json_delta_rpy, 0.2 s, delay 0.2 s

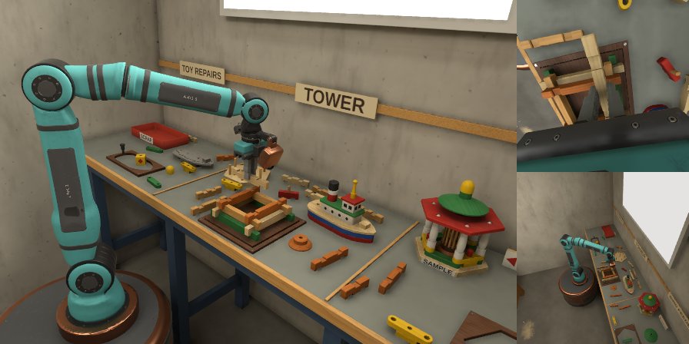R 577 -62 131, -1 1 -100, 91 42 0, 15. Base. Camera 155 -1129 636, 36 85 -40, 93 -38 4

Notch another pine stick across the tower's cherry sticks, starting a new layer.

{"arm": {"position": {"x": 4.6, "y": -11.6, "z": -2.7}, "rotation": {"roll": 0.1, "pitch": -0.4, "yaw": -0.3}, "grip": 0.00}}
